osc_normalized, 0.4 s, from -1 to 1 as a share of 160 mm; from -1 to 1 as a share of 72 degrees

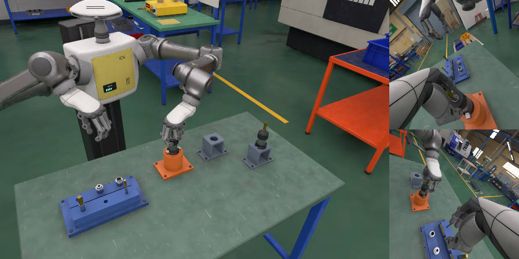R 548 -350 253, -1 0 -100, 92 39 -1, 30, tips 15 28 134, 25 74 135, 7 74 135, -11 74 131. L 644 -108 147, 0 0 -100, 3 100 0, 31, tips 15 -26 134, 26 -76 136, 6 -72 135, -11 -47 60. Base. Camera 1235 -666 774, -54 61 -58, 73 68 4

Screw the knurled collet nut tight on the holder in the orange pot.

[0.000, 0.000, 0.000, 0.000, 0.000, 0.000, 0.42, 0.000, 0.000, 0.000, 0.000, 0.000, 0.000, 0.000, 0.000, 0.000, 0.000, 0.000, 0.000, -0.011, 0.000, 0.004, 0.003, 0.006, -0.005, 0.39, -0.006, 0.169, 0.050, 0.015, -0.119, 0.031, -0.003, -0.062, 0.019, 0.000, 0.000, 0.000, 0.000, 0.000, 0.000]
